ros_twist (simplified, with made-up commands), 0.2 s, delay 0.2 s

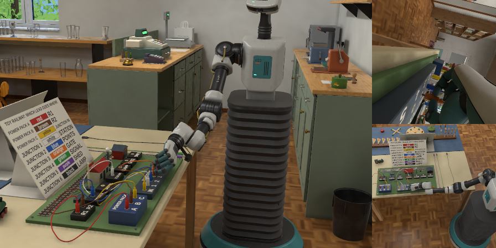R 743 -371 819, 51 -73 -45, 82 57 1, 0, tips 18 36 106, 19 56 108, 7 45 63, -10 43 56, -22 42 51. Base. Camera 2216 20 1416, -95 -17 -26, -18 98 2

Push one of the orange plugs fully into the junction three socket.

twist: {linear: {x: 0.000, y: -0.001, z: -0.019}, angular: {x: -0.02, y: 0.01, z: 0.00}}
gripper: {position: 0.000}
thumb: {thumb_x: 0.000, thumb_y: 0.000, thumb_z: 0.000}
index: {index_x: 0.000, index_y: 0.000, index_z: 0.000}
middle: {middle_x: 0.000, middle_y: 0.000, middle_z: 0.000}
ring: {ring_x: 0.000, ring_y: 0.000, ring_z: 0.000}
little: {little_x: 0.000, little_y: 0.000, little_z: 0.000}
cmd_vel: {linear: {x: 0.000, y: 0.000}, angular: {z: 0.00}}
